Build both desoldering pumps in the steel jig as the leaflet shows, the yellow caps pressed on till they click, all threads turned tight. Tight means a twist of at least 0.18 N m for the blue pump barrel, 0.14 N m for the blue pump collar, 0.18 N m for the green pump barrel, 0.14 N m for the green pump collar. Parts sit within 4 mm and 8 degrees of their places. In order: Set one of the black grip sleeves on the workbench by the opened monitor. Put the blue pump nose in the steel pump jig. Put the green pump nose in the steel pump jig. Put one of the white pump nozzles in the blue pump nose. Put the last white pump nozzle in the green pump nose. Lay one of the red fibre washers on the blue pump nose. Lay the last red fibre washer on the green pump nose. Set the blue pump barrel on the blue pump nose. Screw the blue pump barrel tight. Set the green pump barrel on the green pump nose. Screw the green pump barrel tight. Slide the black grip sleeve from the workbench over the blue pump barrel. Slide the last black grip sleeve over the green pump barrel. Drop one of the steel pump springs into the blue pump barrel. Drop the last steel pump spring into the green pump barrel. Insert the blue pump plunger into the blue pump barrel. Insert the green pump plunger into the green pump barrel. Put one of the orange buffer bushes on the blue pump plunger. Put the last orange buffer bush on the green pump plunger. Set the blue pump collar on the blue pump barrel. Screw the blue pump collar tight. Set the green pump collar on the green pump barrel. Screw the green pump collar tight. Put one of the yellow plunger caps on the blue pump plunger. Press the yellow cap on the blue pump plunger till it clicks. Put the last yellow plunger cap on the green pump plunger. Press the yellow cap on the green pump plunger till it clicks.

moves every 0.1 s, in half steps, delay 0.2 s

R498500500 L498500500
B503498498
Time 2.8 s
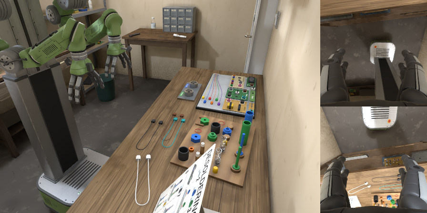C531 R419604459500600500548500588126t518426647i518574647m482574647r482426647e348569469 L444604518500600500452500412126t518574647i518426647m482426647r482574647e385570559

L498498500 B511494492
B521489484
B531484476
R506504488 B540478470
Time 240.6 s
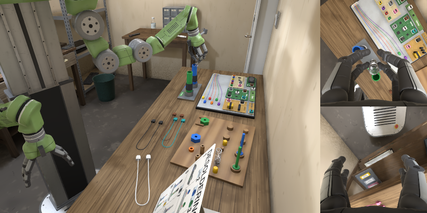C531 R396646388500600500578500562126t518426647i518574647m482574647r482426647e333606427 L554600557528594519557499418014t519515647i518485647m482484647r482516647e475573512

L495516532502494499500
L495522512m500510496
hold
L499500498r500490497
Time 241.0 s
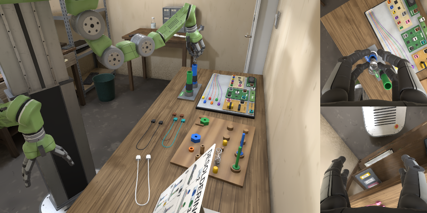C531 R396646389500600500578500562126t518426647i518574647m482574647r482426647e333606427 L553602568527594521562500422014t519515647i518485647m482484647r482516647e476573516

hold
Lm500510496
L497500499
L499506498r500489496
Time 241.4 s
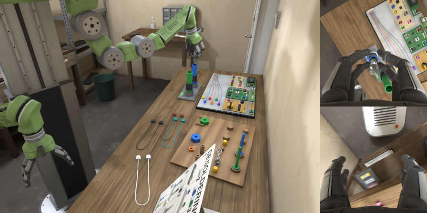C531 R396646388500600500578500562126t518426647i518574647m482574647r482426647e333606427 L553602568527594521562500422014t519515647i518485647m482484647r482516647e476573516

L500512500
L500512500m500510496
L497512499r500488496
L497512499
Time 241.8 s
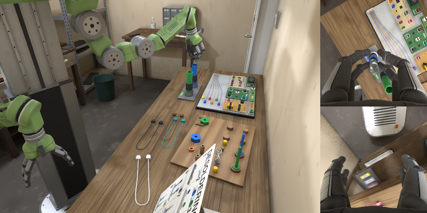C531 R396646388500600500578500562126t518426647i518574647m482574647r482426647e333606427 L553605569527594521562500422014t519515647i518485647m482484647r482516647e476574516

L497514499
L497514499m500511496
L497514499r500488495
L497510499
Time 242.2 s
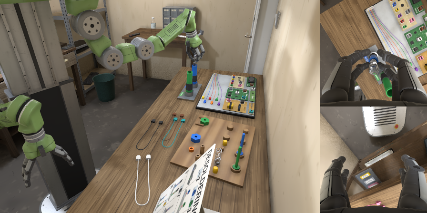C531 R396646388500600500578500562126t518426647i518574647m482574647r482426647e333606427 L553608569527594521562500422014t519515647i518485647m482484647r482516647e475576515

L497508499
hold
Lm500512496r500488495
L499498498
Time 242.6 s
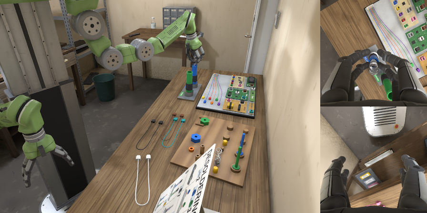C531 R396646388500600500578500562126t518426647i518574647m482574647r482426647e333606427 L553610569527594521562500422014t519515647i518485647m482484647r482516647e475577515

hold
Lr500487496
Lt500502500i500498500m500510496r500490496
Lt500508500i500492500m500504496r500497497
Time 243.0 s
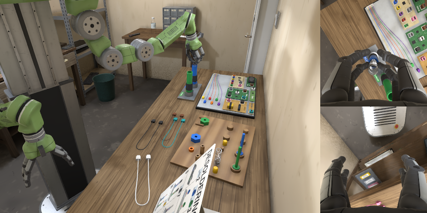C531 R396646388500600500578500562126t518426647i518574647m482574647r482426647e333606427 L553610568527594521562500422014t519515647i518485647m482484647r482515646e475577515

Lt500509500i500491500m500501496r500499497
Lm500500497r500501497
Lm500498499r500502499
Lm500498500r500503500
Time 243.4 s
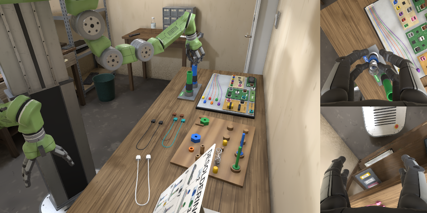C531 R396646388500600500578500562126t518426647i518574647m482574647r482426647e333606427 L553610568527594521562500422031t519524647i518477647m482483644r482517644e475577515

Lm500497501r500503501
Lm500495502r500505502
Lm500495502r500505502
hold
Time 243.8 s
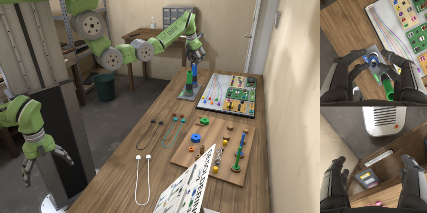C531 R396646388500600500578500562126t518426647i518574647m482574647r482426647e333606427 L553610568527594521562500422033t519524647i518476647m482480645r482520645e475577515

Lm500498501
L497496499i500501500
L497478495t500499500
L497458490500502500500m500501500
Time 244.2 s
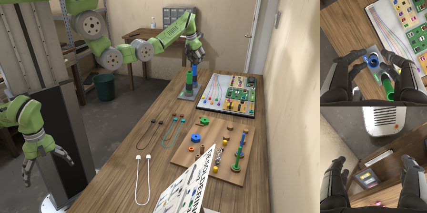C531 R396646388500600500578500562126t518426647i518574647m482574647r482426647e333606427 L553610568527594521562500422032t519524647i518476647m482476647r482524646e475577515

L498452471500506500500m500501500
L498462446500508500500
L497484421500512500500
L498500402500518500500
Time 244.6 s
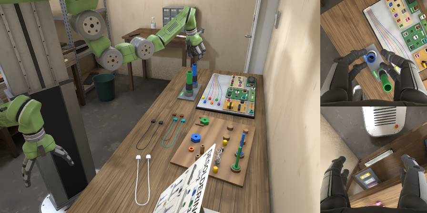C531 R396646389500600500578500562126t518426647i518574647m482574647r482426647e333606427 L553602562528594520560500420031t519523647i518477647m482477647r482524646e475574513

L498510394501520502500
Re500502500 L499512391499518503500e476516449
L498514389498518501500e477514451
L498514389498520501500
